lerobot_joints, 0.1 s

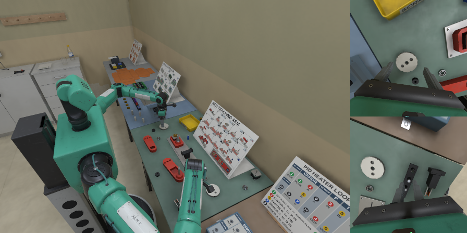R joints 82 70 -89 126 84 -86 -64, 452 -323 862, 0 0 -100, -87 -50 0, 23. L joints 77 59 -81 110 83 -90 20, 543 311 858, 0 -1 -100, -50 -86 1, 84. Torso joints 558. Base. Camera 183 -775 1713, 32 75 -58, 91 -42 -4
{"right_j1.pos": 81.9, "right_j2.pos": 69.9, "right_j3.pos": -88.7, "right_j4.pos": 125.6, "right_j5.pos": 83.9, "right_j6.pos": -86.2, "right_j7.pos": -64.1, "right_grip.pos": 21, "left_j1.pos": 77.1, "left_j2.pos": 59.1, "left_j3.pos": -81.4, "left_j4.pos": 109.6, "left_j5.pos": 83.3, "left_j6.pos": -89.5, "left_j7.pos": 19.8, "left_grip.pos": 77, "t1.pos": 558.3, "forward.pos": 0.0, "left.pos": 0.0, "turn_left.pos": 0.0}

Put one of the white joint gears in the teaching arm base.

{"right_j1.pos": 81.9, "right_j2.pos": 69.9, "right_j3.pos": -88.7, "right_j4.pos": 125.6, "right_j5.pos": 83.9, "right_j6.pos": -86.3, "right_j7.pos": -64.1, "right_grip.pos": 21, "left_j1.pos": 76.2, "left_j2.pos": 59.7, "left_j3.pos": -81.8, "left_j4.pos": 109.5, "left_j5.pos": 82.0, "left_j6.pos": -88.5, "left_j7.pos": 22.5, "left_grip.pos": 77, "t1.pos": 558.3, "forward.pos": 0.0, "left.pos": 0.1, "turn_left.pos": 0.0}
